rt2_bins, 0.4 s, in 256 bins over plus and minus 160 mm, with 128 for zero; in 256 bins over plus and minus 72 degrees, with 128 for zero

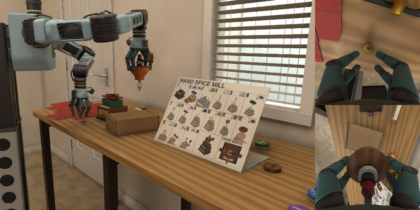R 490 -157 301, 0 0 -100, 92 39 0, 76, tips 19 -45 131, 19 47 131, -19 47 131, -19 -45 131. L 227 53 53, -7 -5 -100, 58 -82 0, 35, tips 18 26 131, 19 -25 131, -19 -25 131, -19 25 131. Base. Camera 148 -1403 406, 32 92 -21, 95 -33 1

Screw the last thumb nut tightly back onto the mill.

0 128 128 128 128 128 128 115 128 128 128 128 128 128 128 128 128 128 128 128 128 127 116 128 128 128 176 128 128 128 128 128 128 128 128 128 128 128 128 128 128 128
